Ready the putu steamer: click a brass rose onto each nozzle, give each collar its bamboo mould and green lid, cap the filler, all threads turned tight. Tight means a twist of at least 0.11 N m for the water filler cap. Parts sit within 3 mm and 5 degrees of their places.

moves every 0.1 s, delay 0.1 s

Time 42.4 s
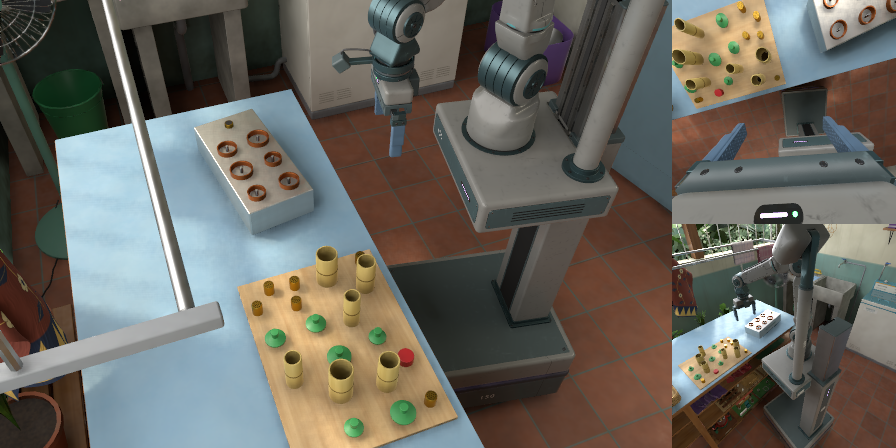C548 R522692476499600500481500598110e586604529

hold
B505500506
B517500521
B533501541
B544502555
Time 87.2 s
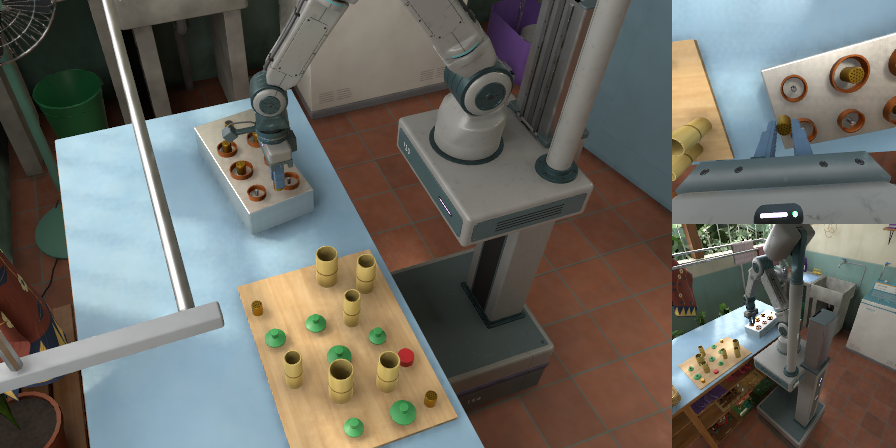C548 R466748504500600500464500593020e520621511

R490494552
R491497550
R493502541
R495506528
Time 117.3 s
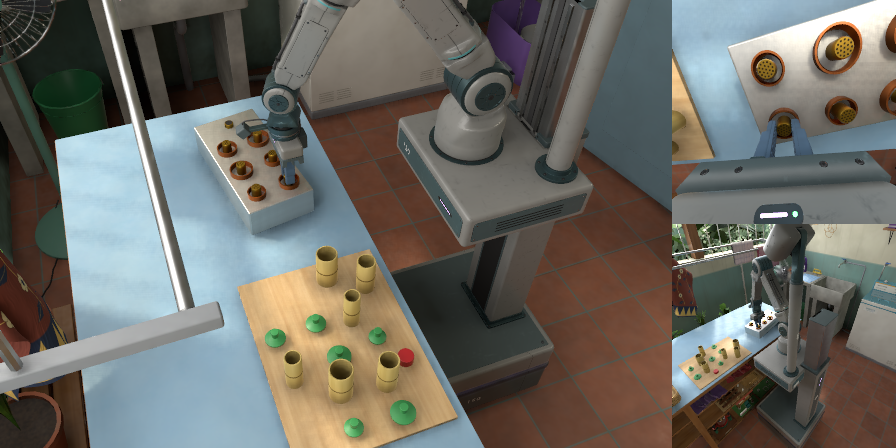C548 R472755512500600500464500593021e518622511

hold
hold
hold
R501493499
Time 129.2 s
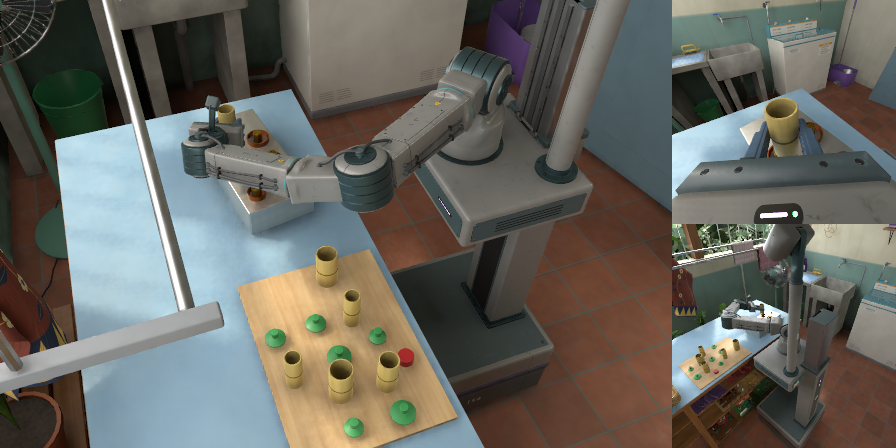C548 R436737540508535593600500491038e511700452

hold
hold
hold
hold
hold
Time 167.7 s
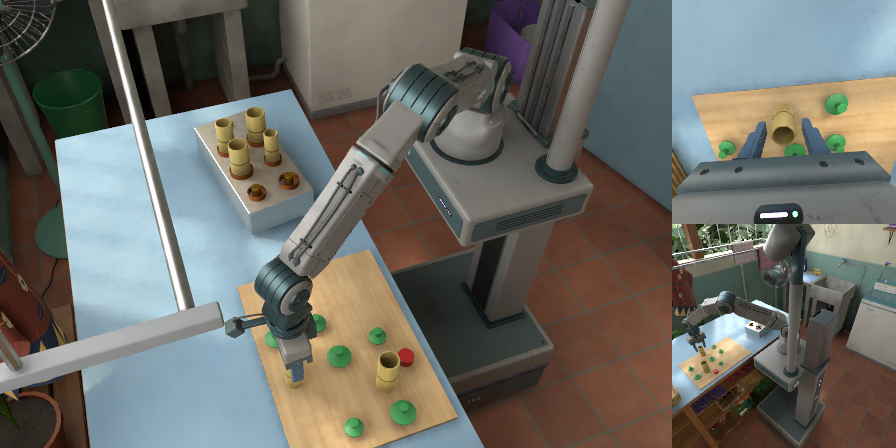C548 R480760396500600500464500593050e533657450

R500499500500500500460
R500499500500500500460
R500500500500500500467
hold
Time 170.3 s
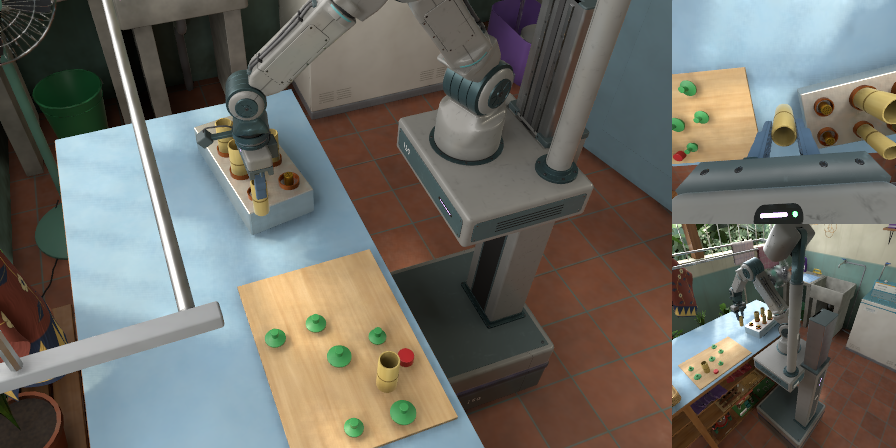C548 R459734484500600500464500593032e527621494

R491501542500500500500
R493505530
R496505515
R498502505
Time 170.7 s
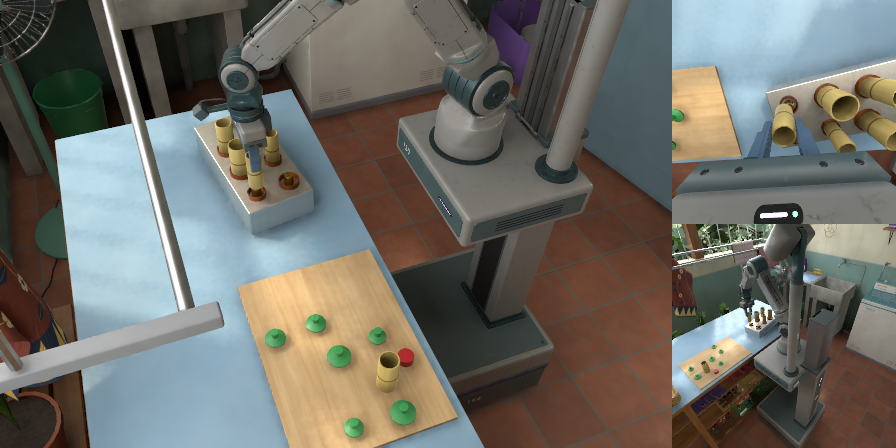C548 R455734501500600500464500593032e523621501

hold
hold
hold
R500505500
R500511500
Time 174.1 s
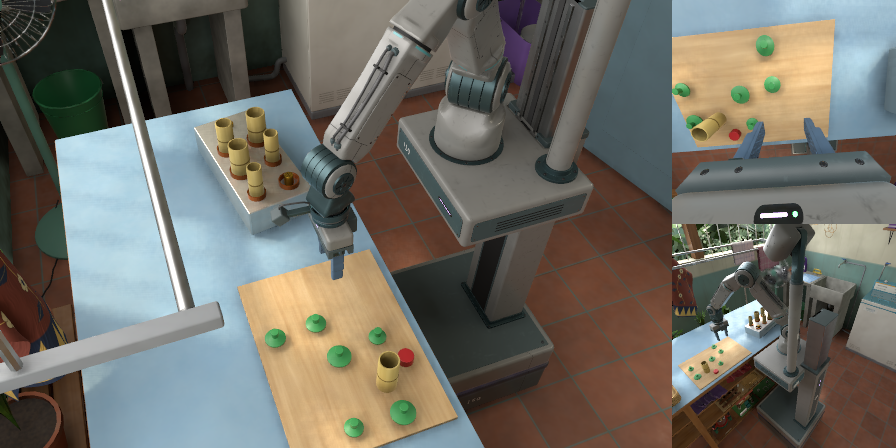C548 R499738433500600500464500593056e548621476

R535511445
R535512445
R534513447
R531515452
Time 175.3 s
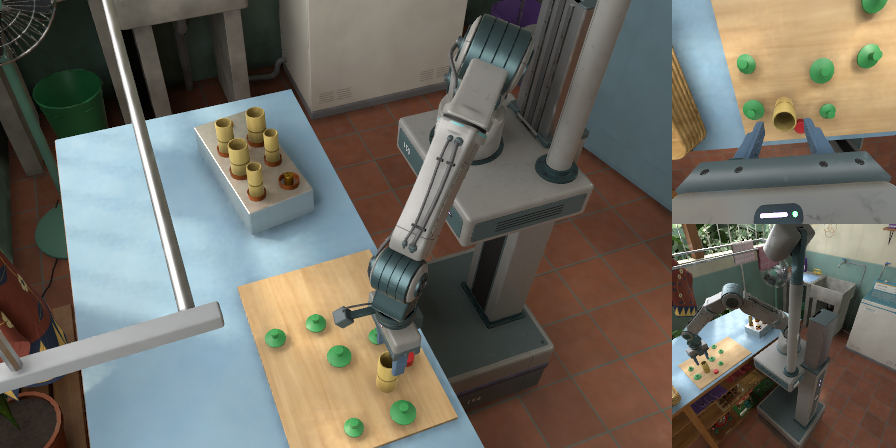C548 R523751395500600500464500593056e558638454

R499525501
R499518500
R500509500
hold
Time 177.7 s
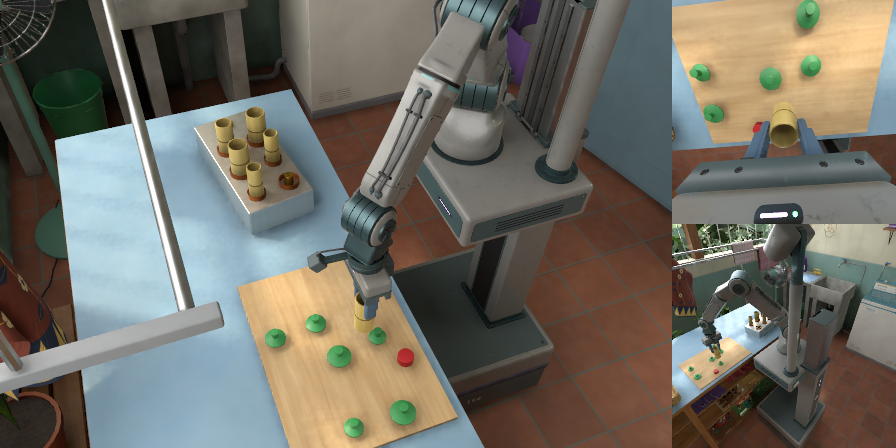C548 R511746421500600499464500593038e553627467

R474487561
R474488561
R474488560
R474489560
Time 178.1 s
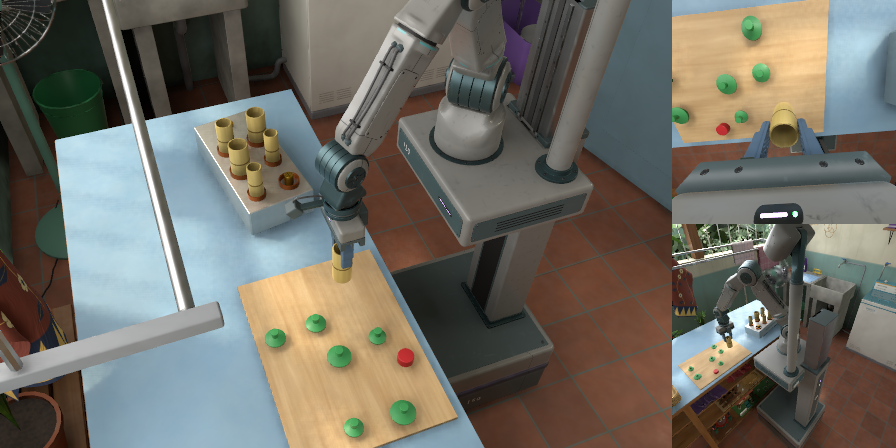C548 R501741446500600500464500593038e548618481

R474490560
R474490561
R473490561500500500500
R474490561
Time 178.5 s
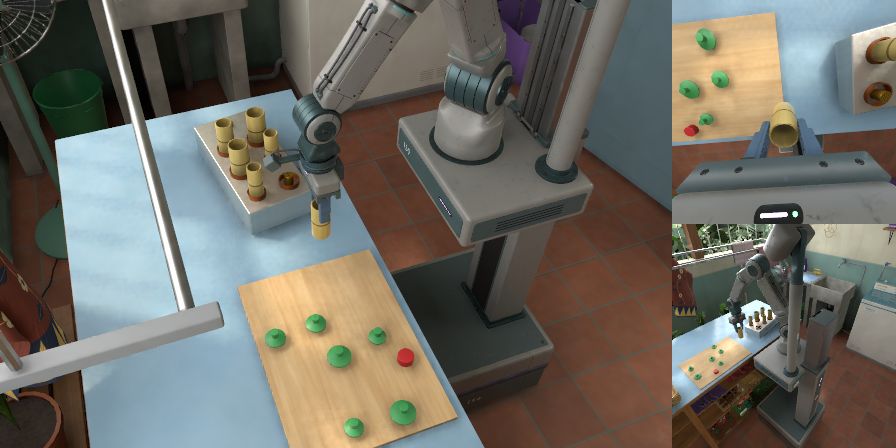C548 R490737471500600500464500593038e544614494

R474491560
R474493560
R474495558e487501515
R476497555e486503512
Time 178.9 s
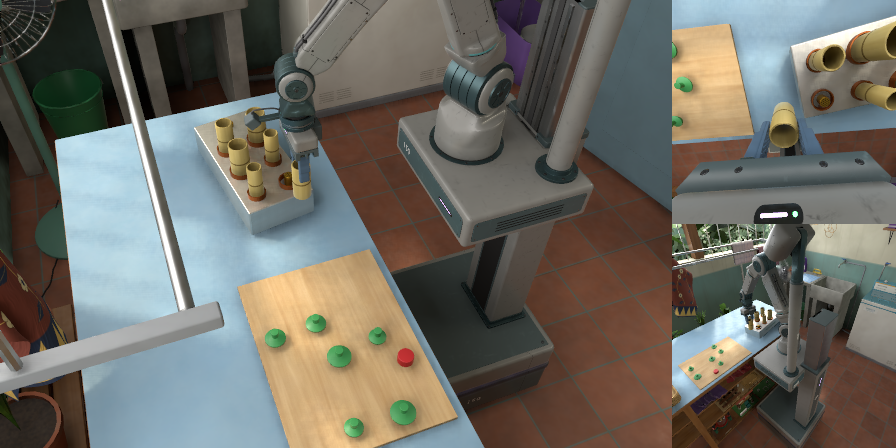C548 R479733496500600500464500593038e540612504

R481501543
R488505530
R493505514
hold
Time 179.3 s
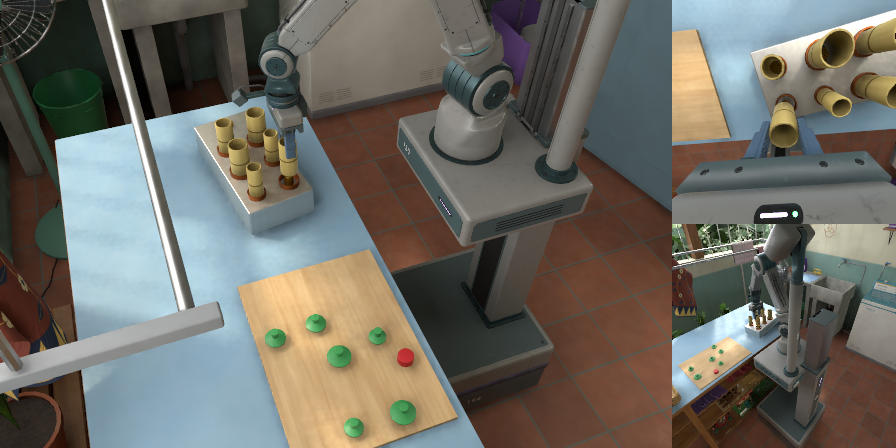C548 R472734512500600500464500593038e535613508

R500500500
hold
hold
hold
R500506499
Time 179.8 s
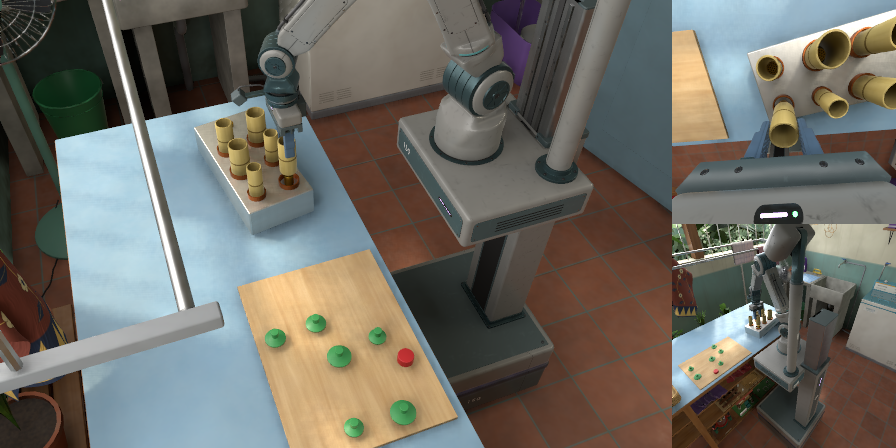C548 R472734512500600500464500593038e534614508

R500512499
R500516500
R500517500
R500515500
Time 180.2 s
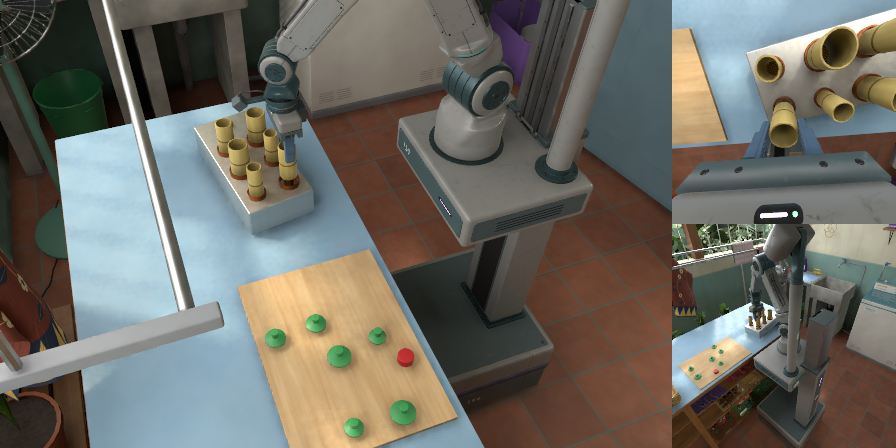C548 R472738512500600500464500593038e531615507

R500512500
R500508500
R500506500500500500514
R500503500
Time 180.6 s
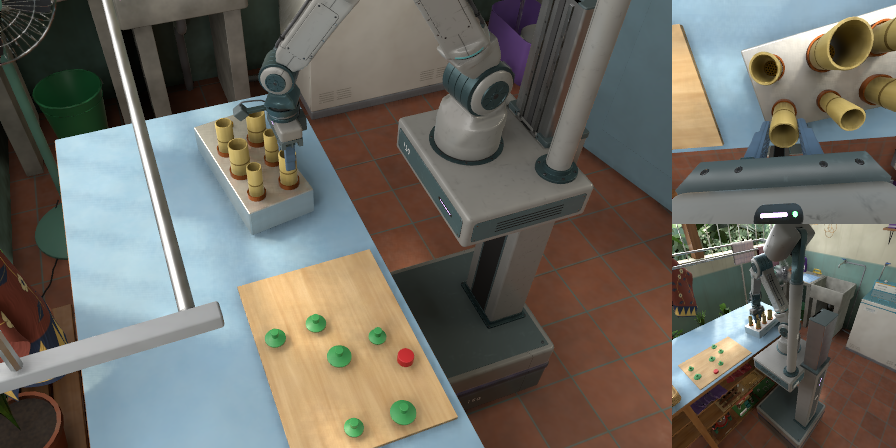C548 R472743512500600500464500593038e527617506

hold
hold
hold
hold
R500486500
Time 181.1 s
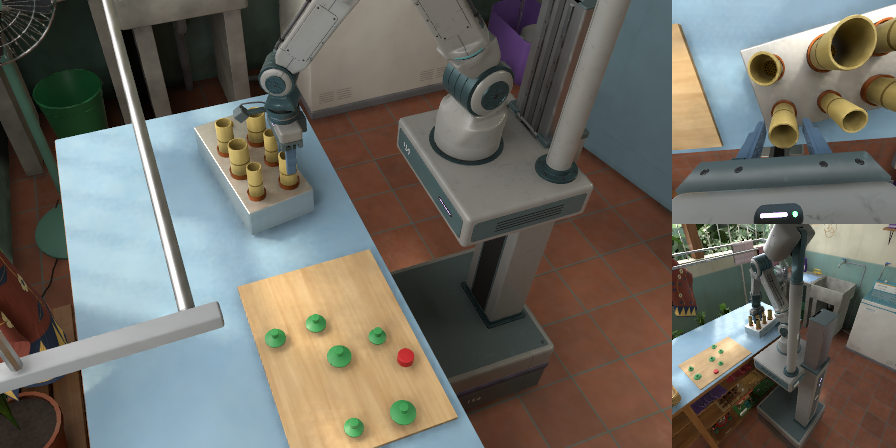C548 R472744512500600500464500593052e527618506

R500471498500500500481
R502460491
R504463480
R506480464
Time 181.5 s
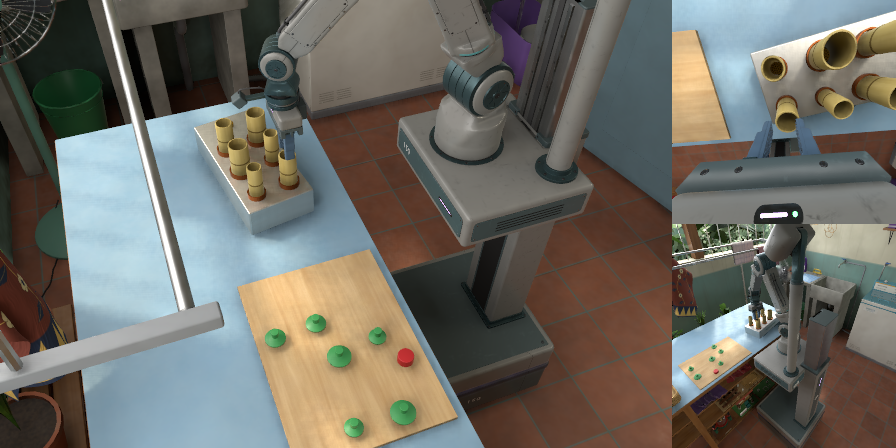C548 R472733510500600500464500593033e534614508

R510500451
R511515445
R511521445
R511522445
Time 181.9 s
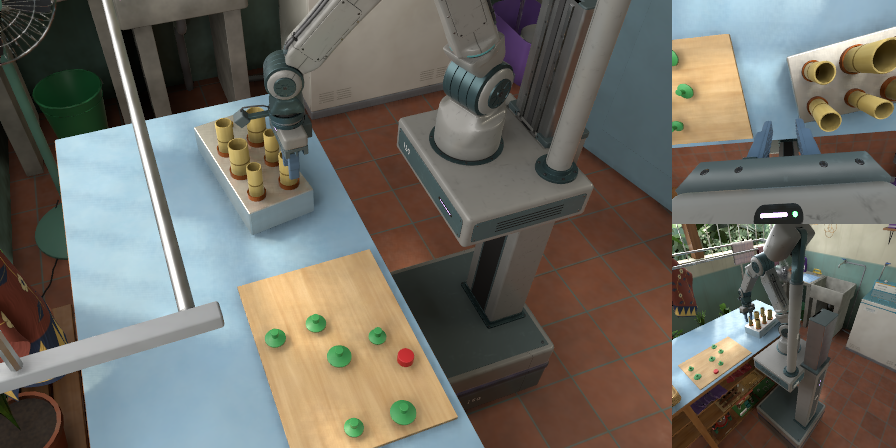C548 R476733490500600501464500593033e538613503

R511522445e496513467
R511522445
R511523445
R511522446
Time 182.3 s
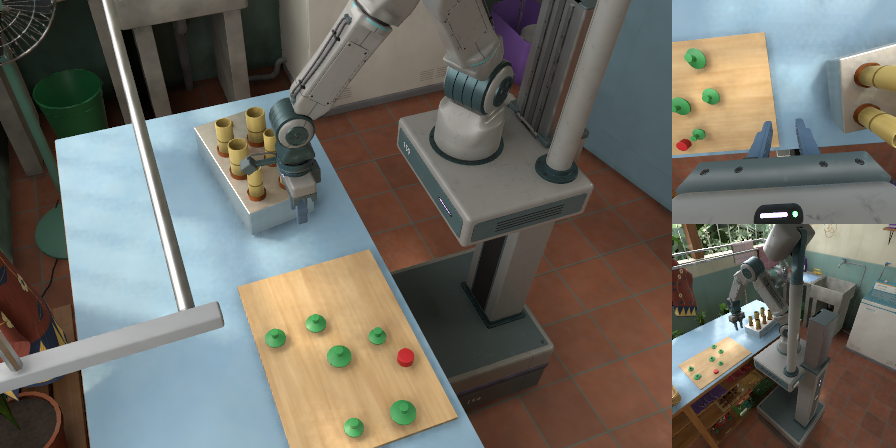C548 R481742467500600501464500593033e537618490

R511522446
R511522446
R511522446
R511523447
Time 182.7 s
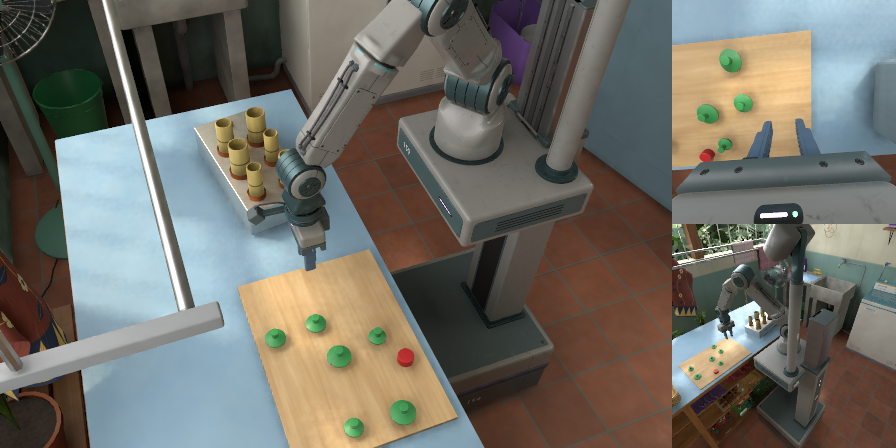C548 R486751445500600500464500593033e536626476

R510525450
R507526463
R504523479
R501514492
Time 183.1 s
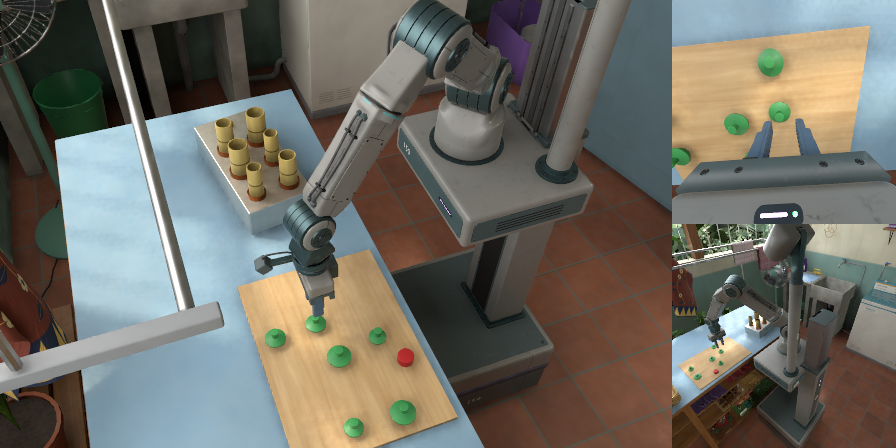C548 R489761427500600500464500593033e536637463

R501505498
hold
hold
R500508501
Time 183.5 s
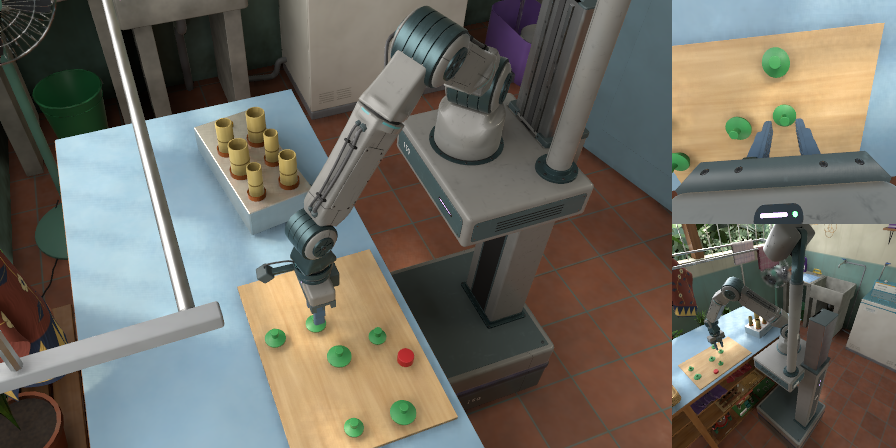C548 R490764426500600500464500593033e535639461

R500515501
R500517501
R499511500
R500506500
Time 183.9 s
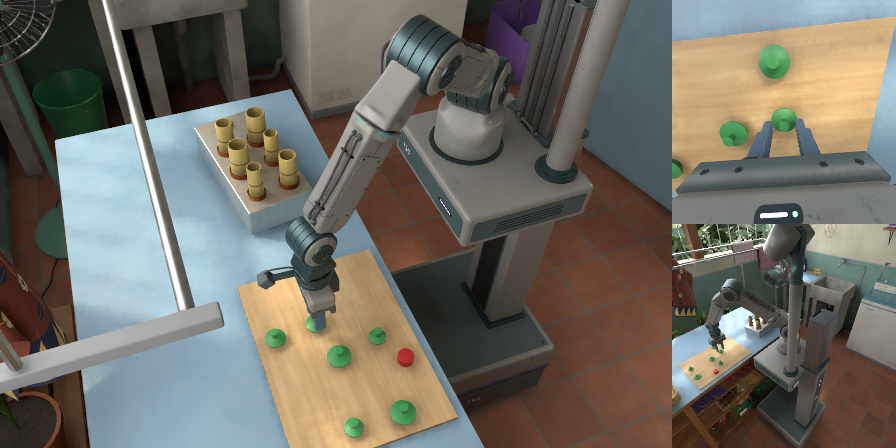C548 R490769426500600500464500593033e534642460

hold
R500500500
R500500500500500500467
hold
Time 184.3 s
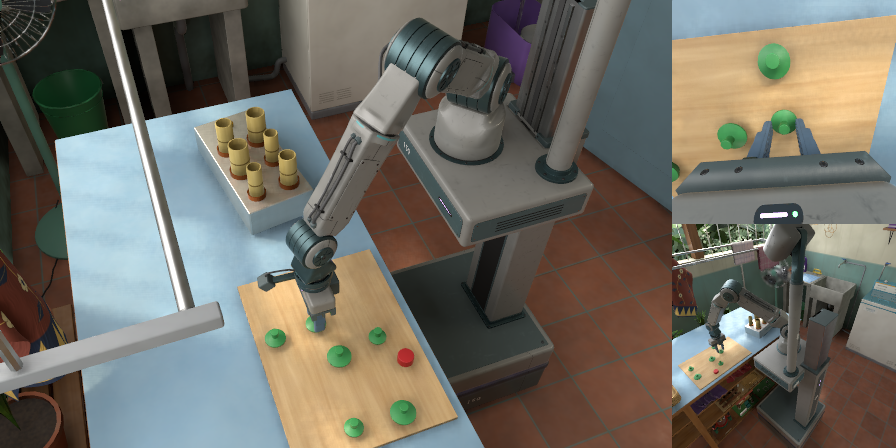C548 R490770426500600500464500593032e533643459

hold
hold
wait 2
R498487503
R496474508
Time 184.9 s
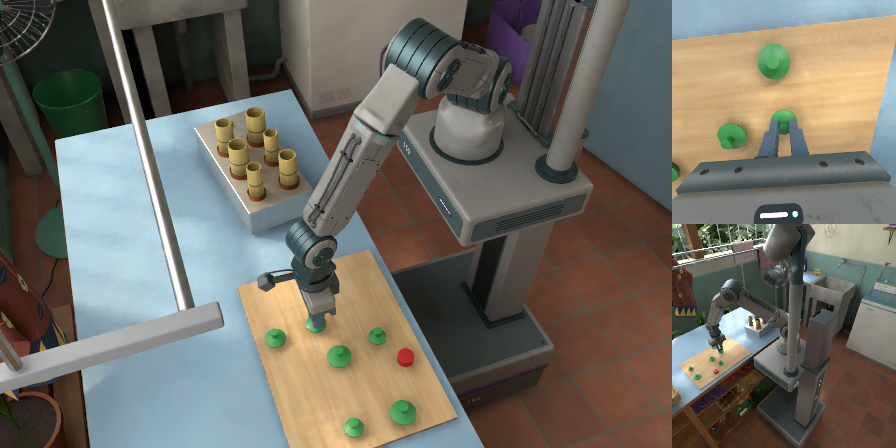C548 R490770426500600500464500593014e533643459

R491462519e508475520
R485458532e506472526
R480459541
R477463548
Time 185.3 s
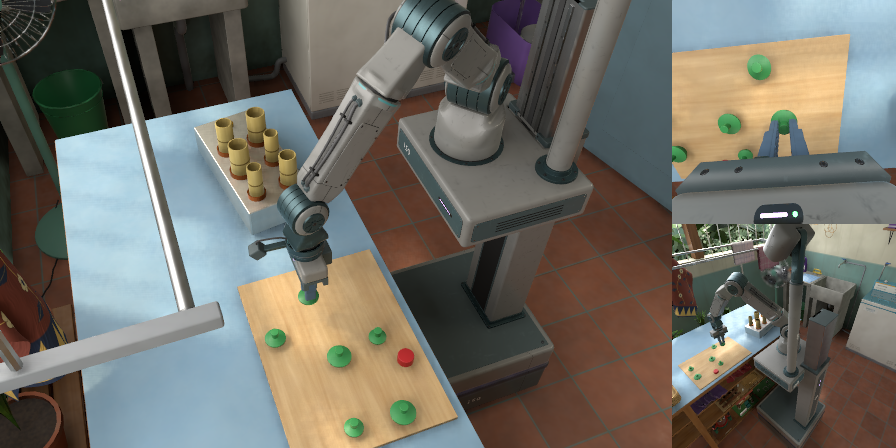C548 R485754435500600500464500593014e535634467

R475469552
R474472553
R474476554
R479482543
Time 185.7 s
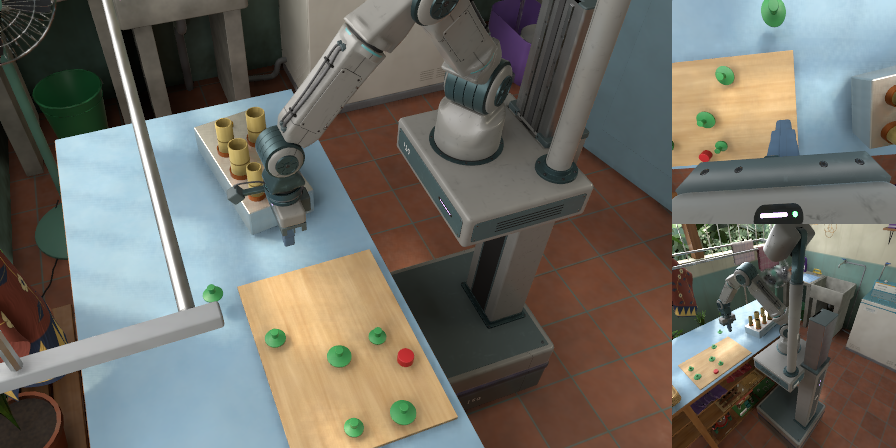C548 R475742456500600500464500593000e534624481

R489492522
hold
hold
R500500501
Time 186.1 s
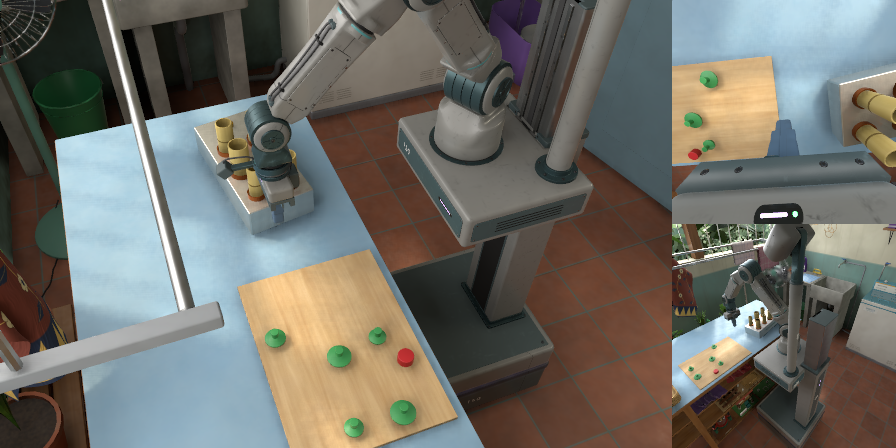C548 R470739465500600500464500593000e532622487

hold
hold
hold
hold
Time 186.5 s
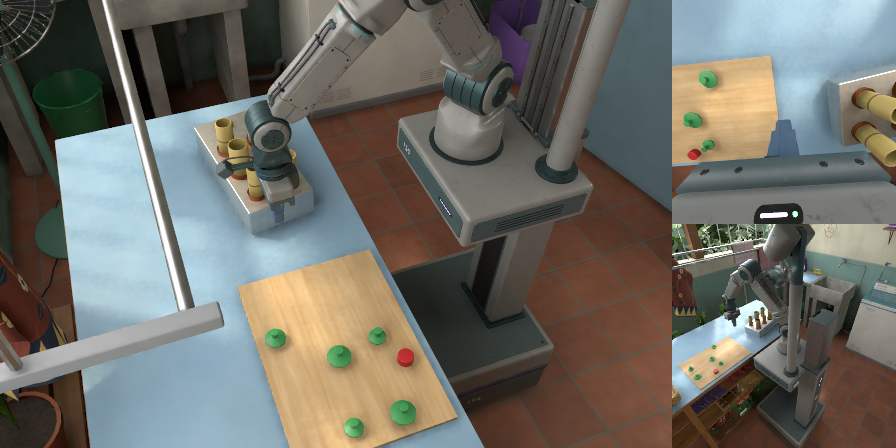C548 R470739465500600500464500593000e532622487

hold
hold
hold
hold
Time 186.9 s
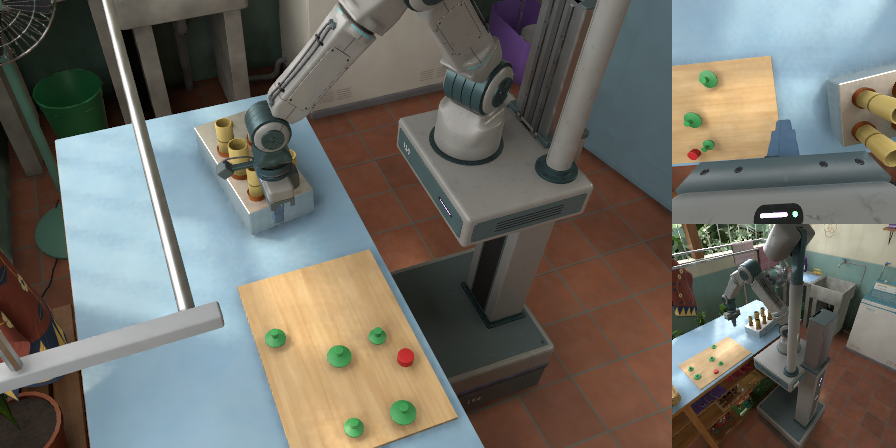C548 R470739465500600500464500593000e532622487

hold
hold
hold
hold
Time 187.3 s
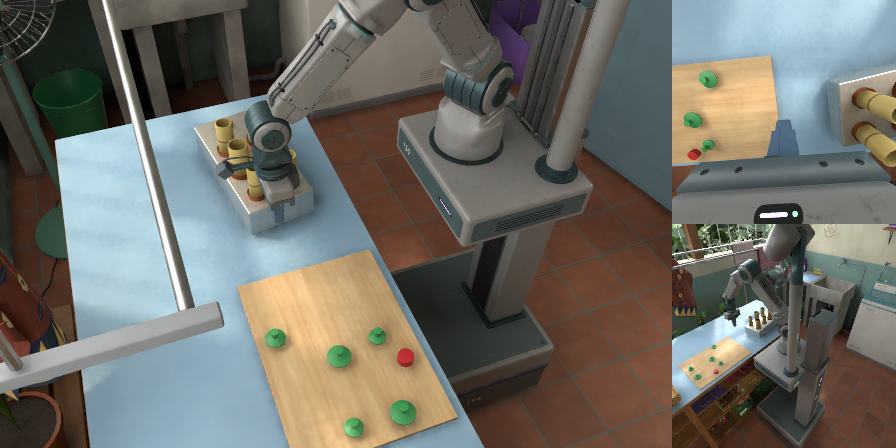C548 R470739465500600500464500593000e532622487

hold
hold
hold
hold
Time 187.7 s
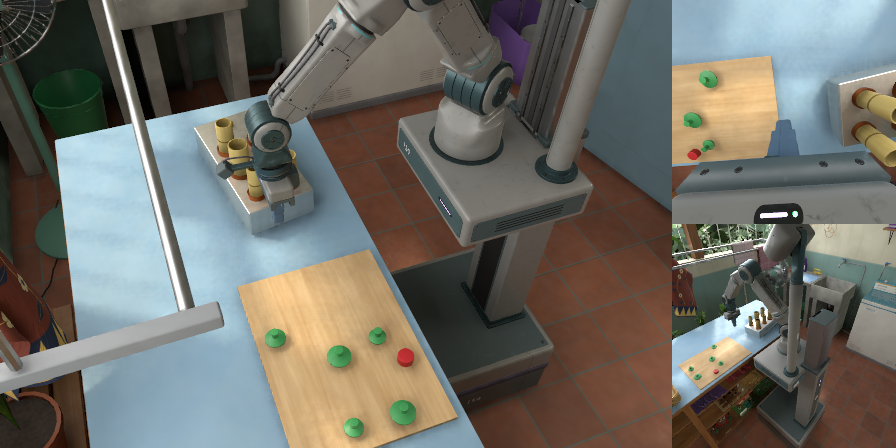C548 R470739465500600500464500593000e532622487

hold
R500500489500500500533
R500501476
R500509462
R499517455
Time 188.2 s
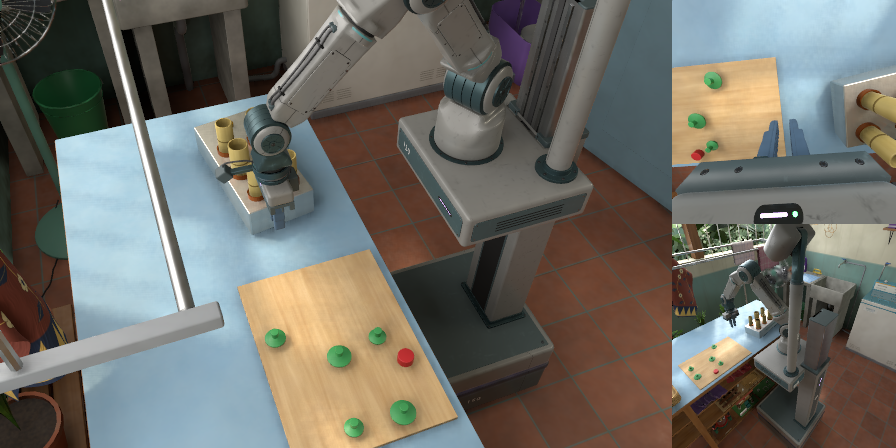C548 R470739461500600500464500593030e532623485

R499522451
R499523451
R500525452
R499526452
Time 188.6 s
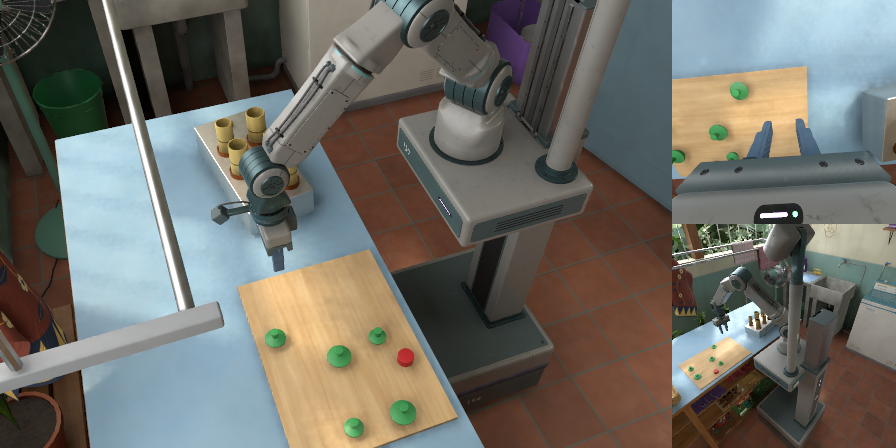C548 R470747441500600501464500593033e529632473

R499528454
R500529458
R500526469
R500522480
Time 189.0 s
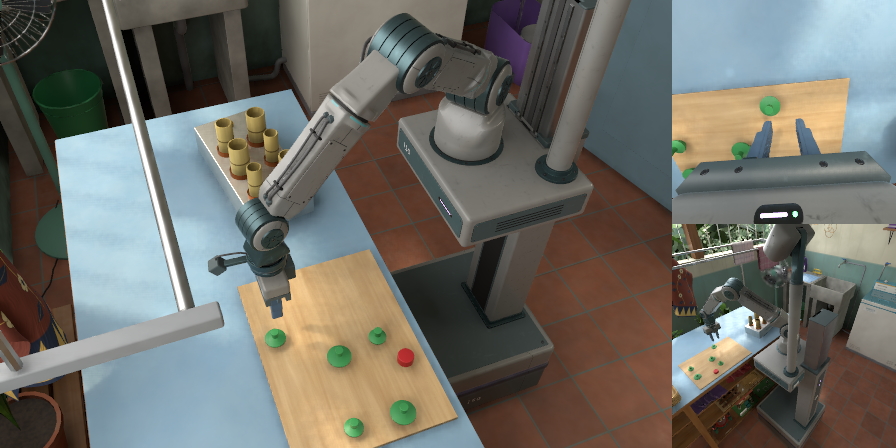C548 R470758422500600501464499593033e526645462

R499513491
hold
hold
hold
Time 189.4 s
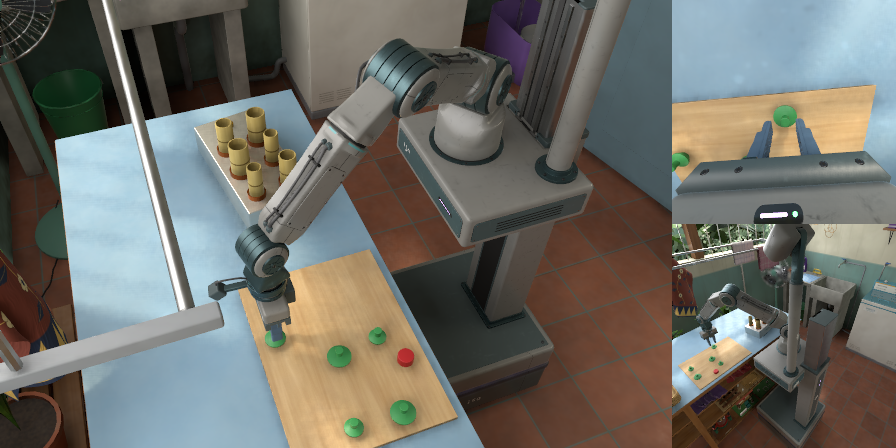C548 R470764417500600500464500593033e525651458

hold
R500507501
R500514501
R500516501
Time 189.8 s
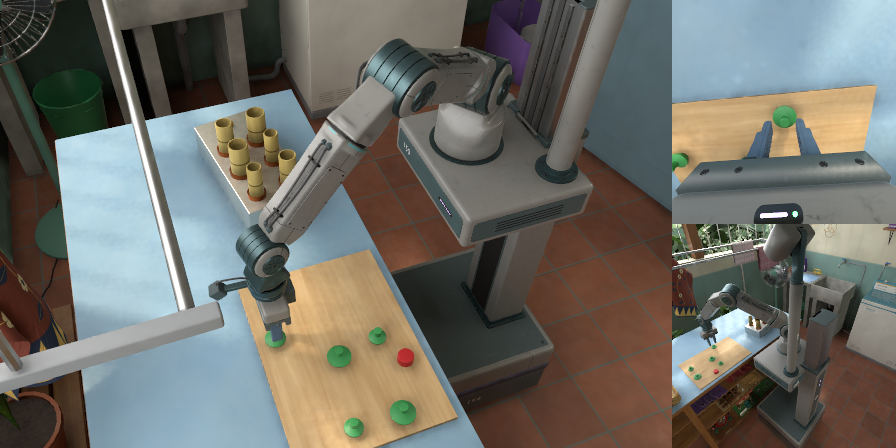C548 R470766417500600500464500593033e525651458

R500512501
R501506501
hold
hold
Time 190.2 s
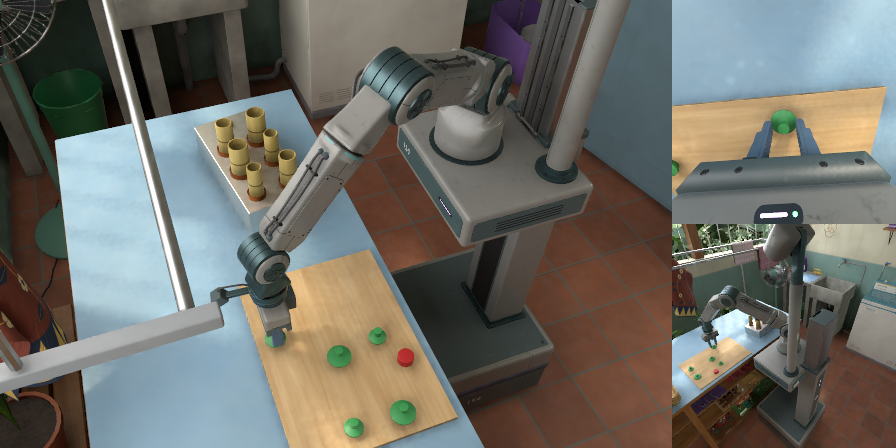C548 R470770417500600500464500593033e524654457

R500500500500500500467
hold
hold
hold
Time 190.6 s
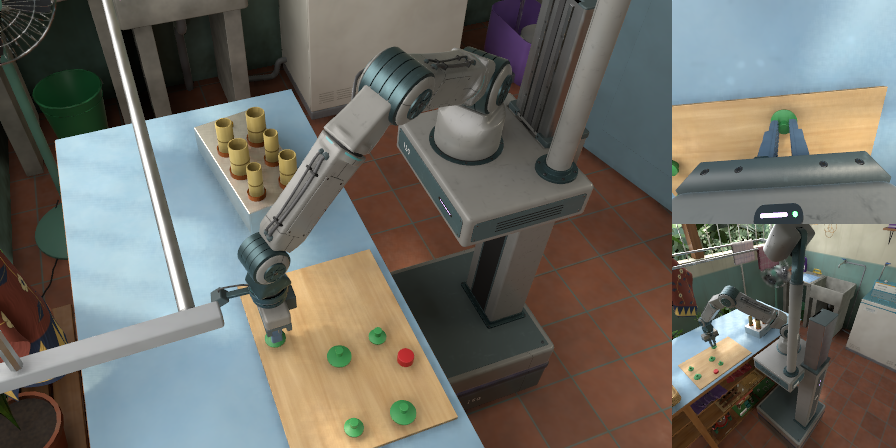C548 R470770417500600500464500593014e524654457

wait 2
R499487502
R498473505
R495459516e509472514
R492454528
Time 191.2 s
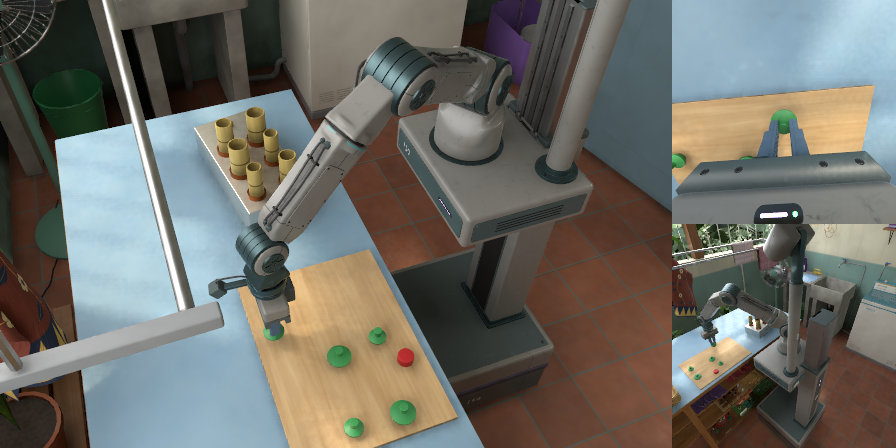C548 R470763419500600500464500593015e525651459

R488455540
R486460548
R484467554
R484472556
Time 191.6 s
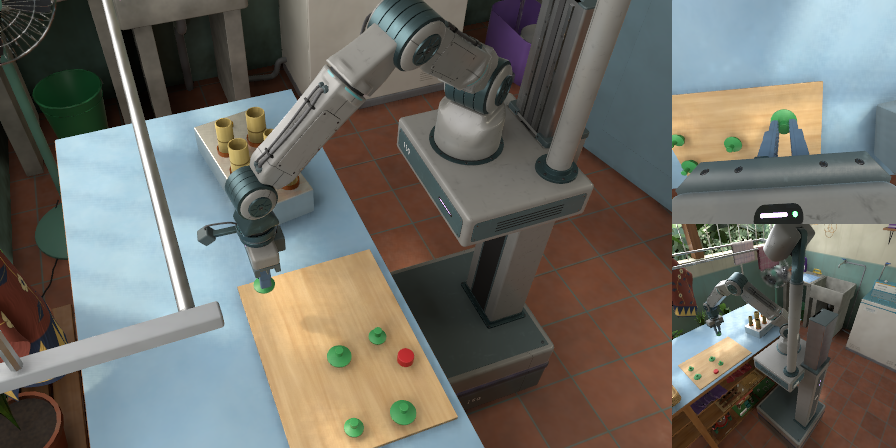C548 R465746436500600500464500593014e527637469

R483477559
R483480560
R483483560
R482485561500500500500
